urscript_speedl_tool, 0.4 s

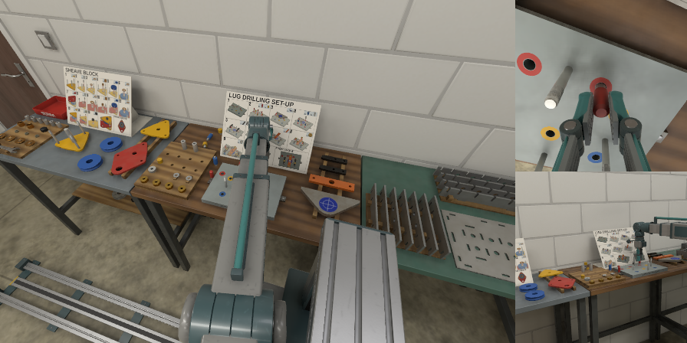R 7 717 695, 1 100 0, 100 -1 10, 15. Base. Camera 786, 0 72 70, 100 0 0

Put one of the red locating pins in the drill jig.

speedl(in_tool([-0.002, 0.000, 0.023, 0.00, 0.00, 0.00]), a=5)
rq_move(235)
set_base([0.000, 0.000, 0.000])
